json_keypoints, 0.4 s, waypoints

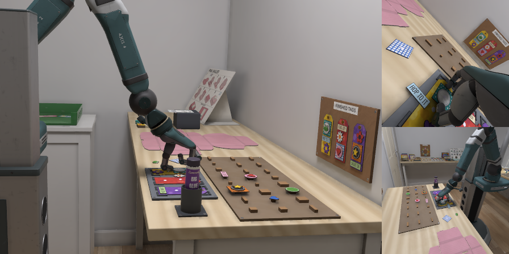R 110 -477 1, -1 -1 -100, 8 -100 1, 25, tips 17 19 107, 17 74 108, 6 44 68. Base. Camera -1075 -300 343, 97 -17 -17, -16 -99 4
{"arm": {"points": [110.7, -475.9, 121.3, 108.2, -454.2, 1.2, 111.9, -499.3, 1.5], "thumb": [16.6, 18.7, 106.8], "index": [16.8, 74.3, 108.0], "middle": [6.1, 43.6, 67.9]}, "base": [0.0, 0.0, 0.000]}

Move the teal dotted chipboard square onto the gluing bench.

{"arm": {"points": [135.4, -457.9, 151.3, 132.7, -443.9, 31.2, 136.9, -473.9, 31.4], "thumb": [15.8, 20.9, 106.1], "index": [17.4, 70.4, 107.0], "middle": [6.1, 44.6, 65.9]}, "base": [0.1, 0.0, 0.000]}
